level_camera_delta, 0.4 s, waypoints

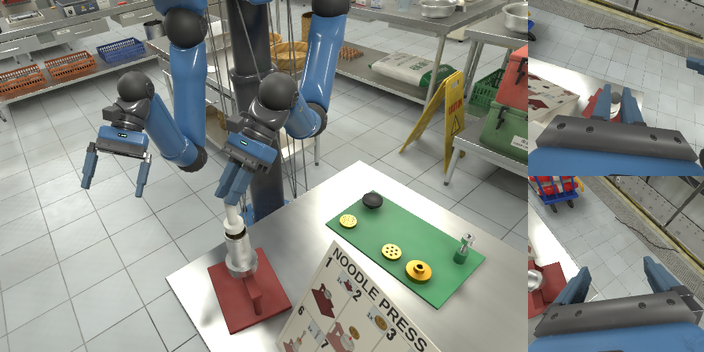R -355 444 535, -20 62 -76, -93 -35 -4, 94. L -111 450 494, -51 69 -51, -71 0 71, 20. Base. Camera 780, -6 63 77, 100 9 0

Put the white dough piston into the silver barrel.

R500500500 L501528501500501500491 B500500500
